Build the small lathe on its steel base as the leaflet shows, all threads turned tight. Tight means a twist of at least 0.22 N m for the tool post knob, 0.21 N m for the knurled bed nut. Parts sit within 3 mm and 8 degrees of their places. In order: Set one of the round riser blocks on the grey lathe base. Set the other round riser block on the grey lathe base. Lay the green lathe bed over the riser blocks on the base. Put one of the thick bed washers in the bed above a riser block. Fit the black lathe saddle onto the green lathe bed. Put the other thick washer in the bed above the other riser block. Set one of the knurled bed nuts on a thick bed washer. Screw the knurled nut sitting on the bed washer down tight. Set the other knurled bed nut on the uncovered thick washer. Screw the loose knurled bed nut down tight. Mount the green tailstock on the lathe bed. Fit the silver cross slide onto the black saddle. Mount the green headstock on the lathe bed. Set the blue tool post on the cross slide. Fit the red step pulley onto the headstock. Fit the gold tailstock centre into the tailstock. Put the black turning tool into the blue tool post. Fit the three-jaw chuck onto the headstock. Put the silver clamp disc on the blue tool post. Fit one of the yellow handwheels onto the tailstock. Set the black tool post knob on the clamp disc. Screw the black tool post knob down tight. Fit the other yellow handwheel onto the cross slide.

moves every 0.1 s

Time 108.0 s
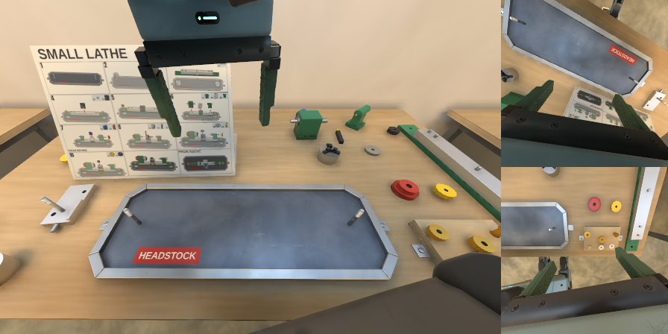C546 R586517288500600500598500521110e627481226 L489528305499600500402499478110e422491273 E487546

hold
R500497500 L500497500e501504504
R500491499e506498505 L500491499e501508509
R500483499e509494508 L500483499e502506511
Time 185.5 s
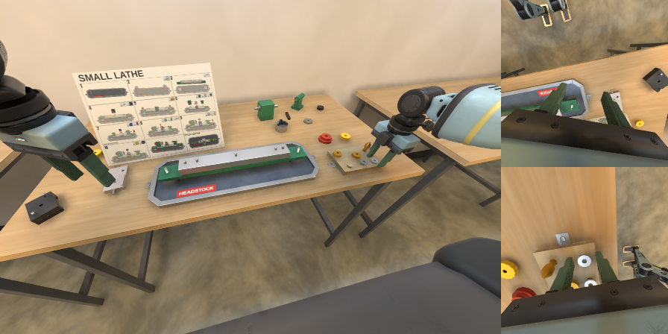C546 R612600360501600499526499404034e629534286 L423560307500600500402500521065e372518250 E487546

R499504503501500501466
hold
hold
hold
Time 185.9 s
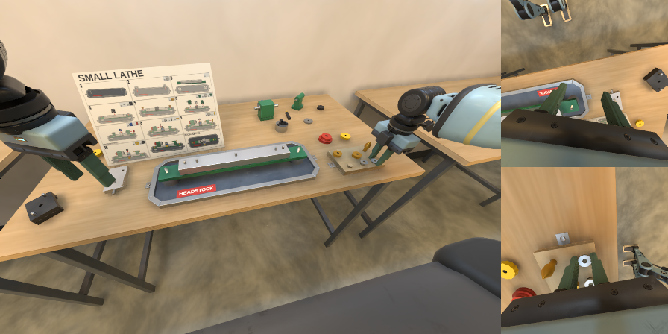C546 R612600360500600499526499404023e629534286 L423560307500600500402500521065e372518250 E487546

hold
hold
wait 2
R500496501
R498487501
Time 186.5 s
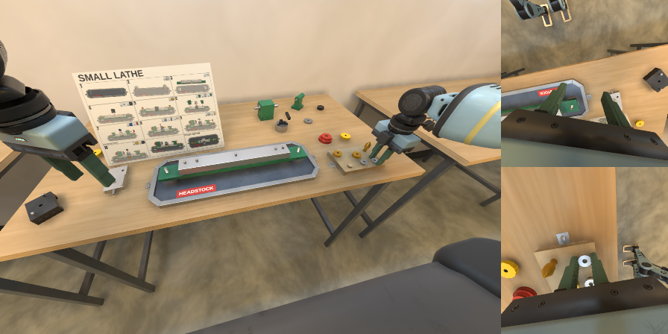C546 R611599360500600500526500404023e629534286 L423560307500600500402500521065e371518250 E487546

R488480501e499491501 L500500500
R476479501e494489507
R461482502500501499500e489490513
R450484504e484491517
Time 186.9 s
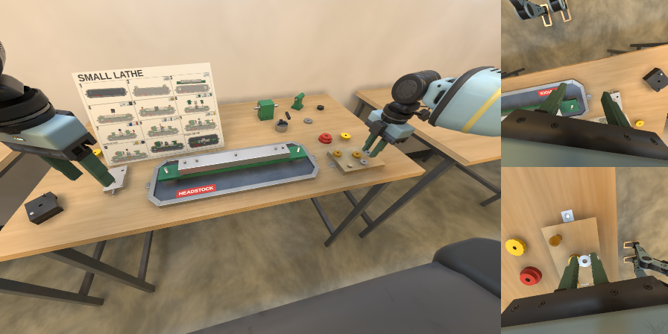C546 R599591361501600500525500403023e627530288 L422559306500600500402500521065e371517250 E487546

R445488504499501500500e480492520
R444488505e478492521
R444490504500501501500e475492521
R444491504500502500500e473492521
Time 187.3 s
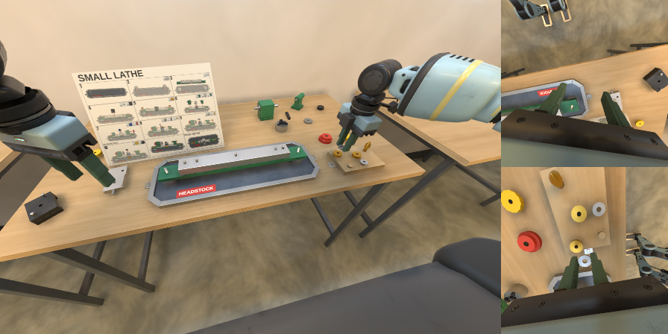C546 R575586363500600500524500403023e618526297 L422560306500600500402500521065e371517250 E487546

R443491504e469492522
R444491505500501501500e467492521
R446495505500501501500
R450499504500501500500
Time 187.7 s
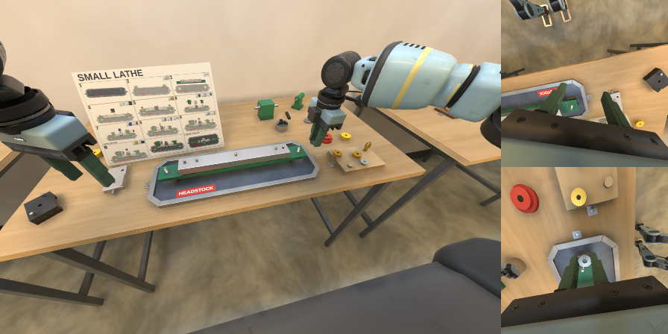C546 R551583366500600500522500402023e604523306 L423559306500600500402500521065e372517250 E487546

R463505503500501500500
R478510502
R490509501
R498505500
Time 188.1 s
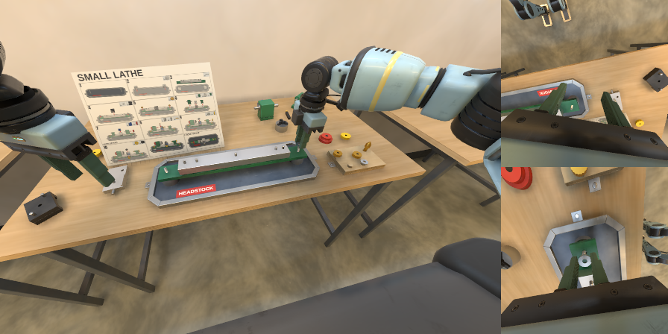C546 R543586366500600500521500402023e596524310 L423559306500600500402500521065e372517250 E487546

R500502500
hold
hold
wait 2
R501504500
